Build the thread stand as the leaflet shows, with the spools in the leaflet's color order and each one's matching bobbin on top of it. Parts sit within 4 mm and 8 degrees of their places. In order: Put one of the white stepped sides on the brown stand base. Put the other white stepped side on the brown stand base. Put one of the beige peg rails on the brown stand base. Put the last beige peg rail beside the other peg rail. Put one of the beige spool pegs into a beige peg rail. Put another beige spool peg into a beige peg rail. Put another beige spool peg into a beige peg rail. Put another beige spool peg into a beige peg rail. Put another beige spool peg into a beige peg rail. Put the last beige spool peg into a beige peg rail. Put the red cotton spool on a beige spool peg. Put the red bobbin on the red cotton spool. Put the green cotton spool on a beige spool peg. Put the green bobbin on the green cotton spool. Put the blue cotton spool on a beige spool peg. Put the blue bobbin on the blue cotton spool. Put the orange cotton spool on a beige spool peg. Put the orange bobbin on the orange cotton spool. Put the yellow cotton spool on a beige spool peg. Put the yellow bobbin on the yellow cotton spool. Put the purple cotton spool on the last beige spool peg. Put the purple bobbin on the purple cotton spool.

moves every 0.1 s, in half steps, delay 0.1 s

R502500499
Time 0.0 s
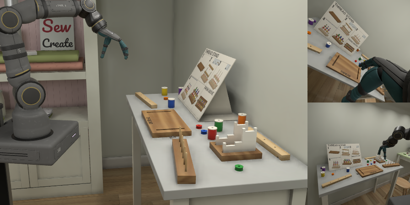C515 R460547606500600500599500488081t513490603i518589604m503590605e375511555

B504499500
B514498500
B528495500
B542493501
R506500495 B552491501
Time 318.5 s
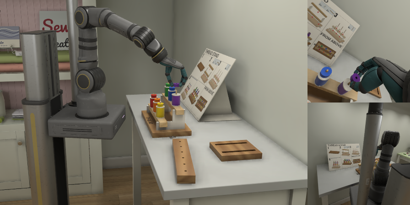C515 R522570580509599512599492491019t513523604i520555605m506554605e432510621

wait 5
R500504497499500498500
R500508497500500497500
R499512498
R499516498
R500516500
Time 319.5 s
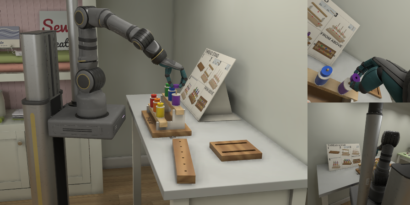C515 R522572580511599512599490491019t513523604i520555605m506554605e432510621

R502514499
R502512499
R502510499
hold
hold
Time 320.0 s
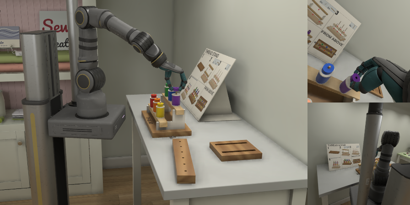C515 R522574580511599512599490491019t513523604i520555605m506554605e432510621

hold
R502506499
R502514499
R502520499
R500520500t500504499
Rt500501500i500499500m500499500
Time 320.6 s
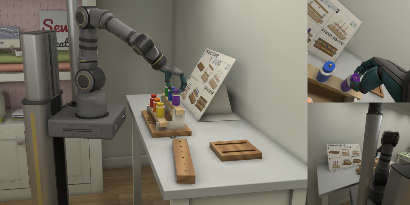C515 R522577580511599512599490491019t513523604i520555605m506554605e433510620

Rt500499500i500501500m500501500
Rt500498500i500501500m500501500
R503504500t500497500i500502500m500502500
Rt500497500i500503500m500503500
Rt500494501i500506500m500506500
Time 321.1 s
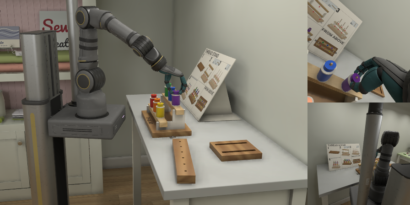C515 R522577580511599512599490491022t513522604i520557606m506556605e433510620

Rt500493501i500505500
Rt500493501i500503500
Rt500494500
Rt500495500
Rt500495500
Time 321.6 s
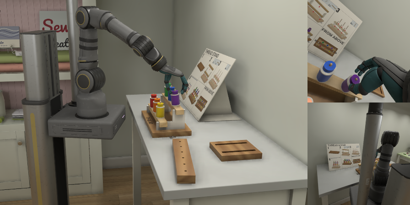C515 R522577580511599512599490491033t513516604i520562606m506562605e433510620

Rt500497500
hold
hold
R502488499t500499501
R502470499
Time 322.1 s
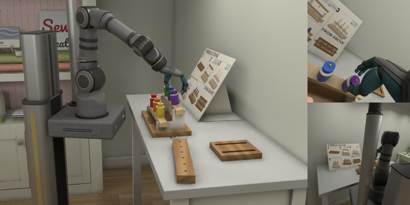C515 R522578580511599512599490491035t513514604i520562606m506562605e433510620

R502444499t500501501
R500422500t500499500i500504500m500504500
R500396500t500494500i500509500m500509500
R502380499t500488500i500514500m500514500
R502382499t500488500i500513500m500513500
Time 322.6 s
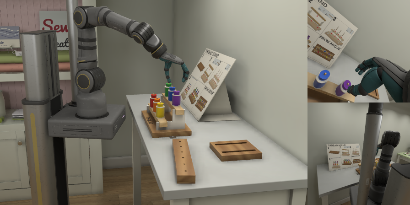C515 R522563580511599512599490491045t512510605i520568606m506568606e431510621

R502396499t500492499
R500422500
R502446499
R502470499
hold
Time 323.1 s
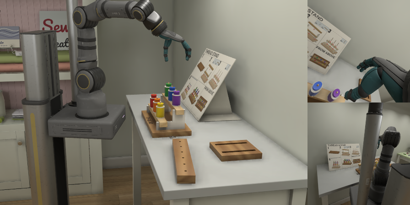C515 R522545580511599512599490491065t512500604i520578606m506578606e430509622

hold
hold
hold
hold
hold
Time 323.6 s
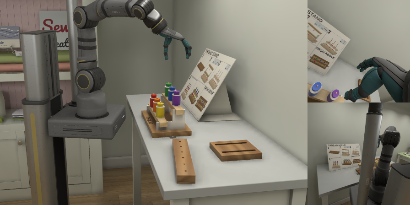C515 R522544580511599512599490491065t512500604i520578606m506578606e430509622

hold
hold
hold
hold
hold
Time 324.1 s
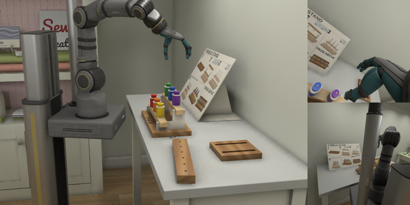C515 R522544580511599512599490491065t512500604i520578606m506578606e430509622

done
